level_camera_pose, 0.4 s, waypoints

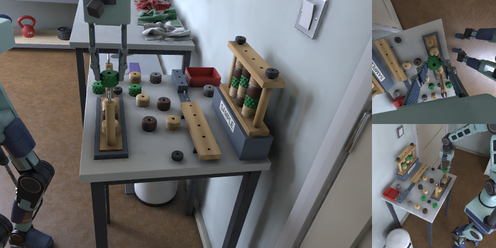R -147 340 688, 0 100 0, -98 0 -20, 42. Camera 541, 6 57 82, 99 -11 0
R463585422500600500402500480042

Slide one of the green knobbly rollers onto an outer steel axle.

R463594422500600500402500480030
